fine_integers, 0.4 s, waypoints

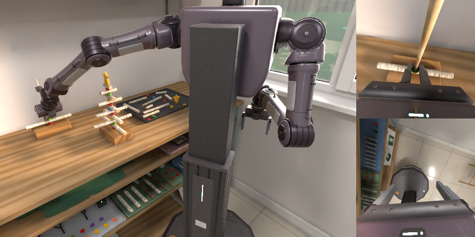R 306 -105 23, 0 0 -100, 0 -100 0, 110. L -116 874 85, 21 63 -75, 95 -31 0, 19. Base. Camera -751 -184 611, 80 39 -47, 43 -90 -1
30650,-10522,2297,31398,-3,-17,11000,-11582,87376,8534,-21079,-15231,-8067,1934,0,0,0

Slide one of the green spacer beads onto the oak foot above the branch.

30645,-10501,2300,31400,-9,-38,11000,-11578,87383,8538,-21020,-15213,-8048,3134,3,19,8
